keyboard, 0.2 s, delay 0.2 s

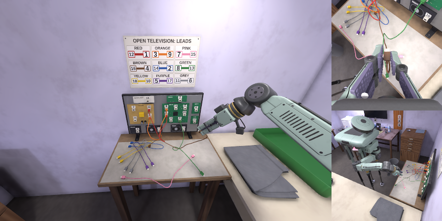R 179 313 423, -53 78 33, 67 15 72, 13. Base. Head -3 27. Camera 566, 0 45 89, 100 0 0

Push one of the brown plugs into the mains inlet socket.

> d9 r19 s9 e8 x13
